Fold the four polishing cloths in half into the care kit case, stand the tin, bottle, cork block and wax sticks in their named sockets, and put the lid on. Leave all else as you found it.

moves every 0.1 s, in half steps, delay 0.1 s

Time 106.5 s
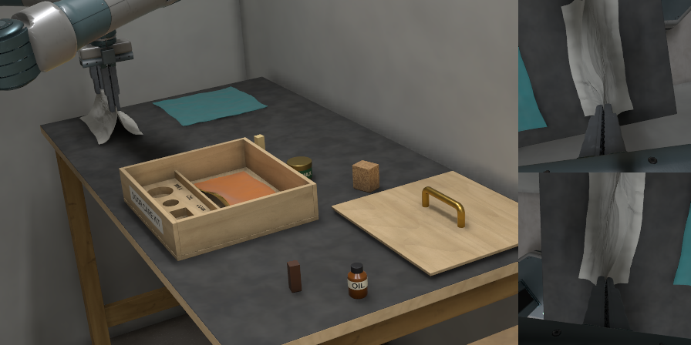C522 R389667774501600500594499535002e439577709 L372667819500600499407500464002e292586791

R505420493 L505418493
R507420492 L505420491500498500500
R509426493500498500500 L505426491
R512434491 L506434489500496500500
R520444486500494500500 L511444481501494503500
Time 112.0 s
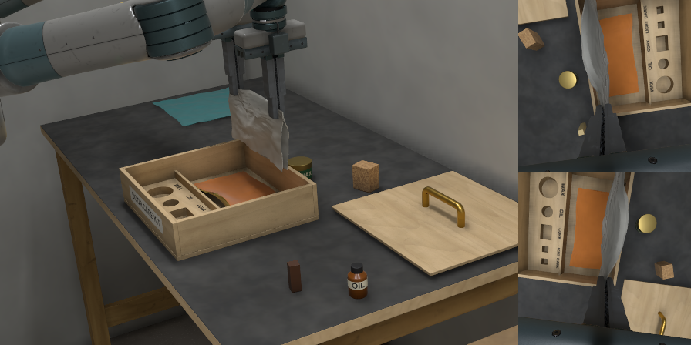C522 R494636642500600500590500543002e457569565 L474636685500600500410500457002e411562743

hold
hold
hold
hold
hold
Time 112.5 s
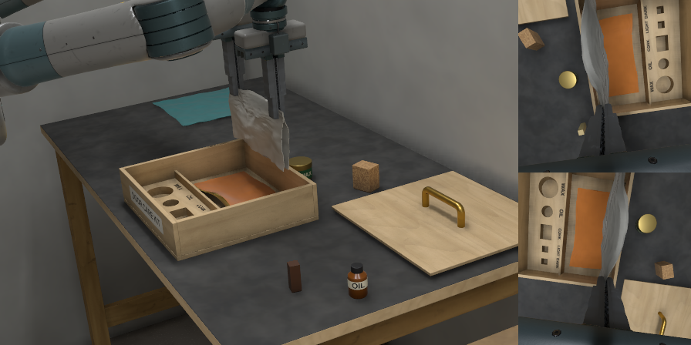C522 R494636642500600500590500543002e457569565 L474636685500600500410500457002e411562743

hold
hold
hold
hold
hold
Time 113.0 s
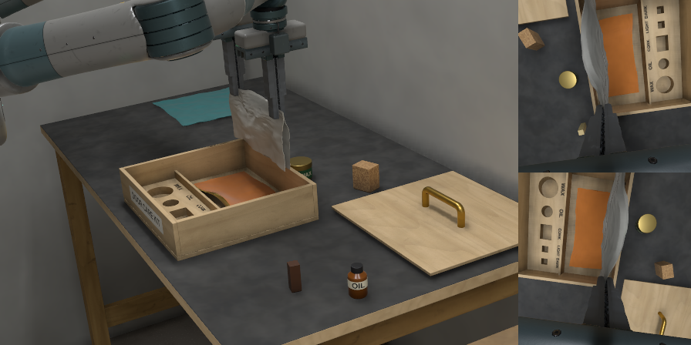C522 R494637642500600500590500543002e458569565 L474637685500600500410500457002e411562743

hold
R499510502 L497510501
R501524503 L499524502
R503540503 L503540503
R505548504 L505548504
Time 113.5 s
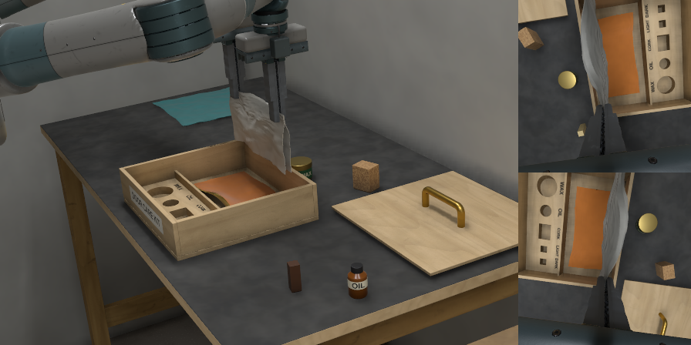C522 R494639642500600500590500543002e458570565 L474639685500600500410500457002e411563743

R505554504 L505554504
R505554504500498500500 L502556505
R502552505 L501554504e508532494
R501548503 L501548504
R497542501501500496500 L497540501501500498500
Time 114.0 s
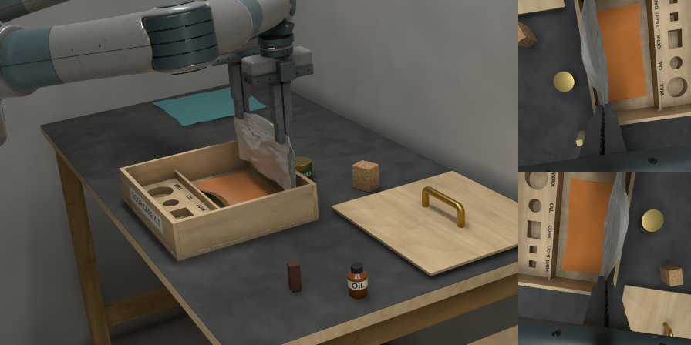C522 R496651643500600500590500544002e459575566 L475651686500600500410500457002e413570743

R492534497 L492534497501500496500
R487528495505500493500 L487530495502500494500
R481526493505500493500 L481528493503500491500
R477526492506500489500 L477526492504500489500
R476524491504500489500e488508474 L474524491506500489500
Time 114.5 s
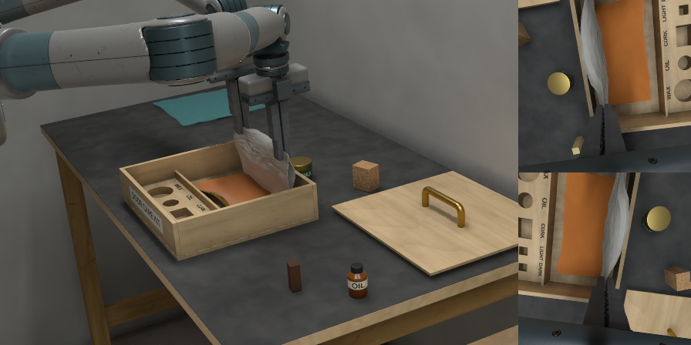C522 R494659642503600502590496544002e459579563 L474659685504600502410504456002e413573744

R474524491504500489500 L474524491506500489500
R474524491506500489500 L474524491506500489500
R474524491506500489500 L476526491504500489500
R474526491506502489500 L476526491504500489500
R474526489506500489500 L474526491503500491500e503500492
